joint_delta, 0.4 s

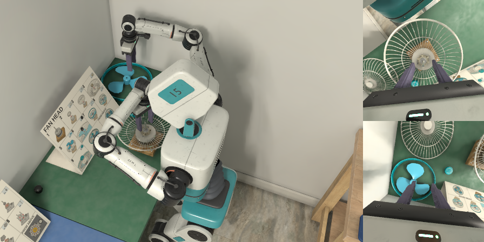R joints 129 50 -118 73 112 -100 11, 505 -393 202, 0 0 -100, -14 99 0, 53. L joints 106 -5 -79 93 -74 98 -104, 309 -103 153, 0 0 -100, 41 91 0, 59. Torso joints 302. Base. Camera -165 918 1622, 17 -59 -79, -94 -34 5

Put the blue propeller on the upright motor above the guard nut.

R394480492402476577327502 L568605522564587522481500 B500500500
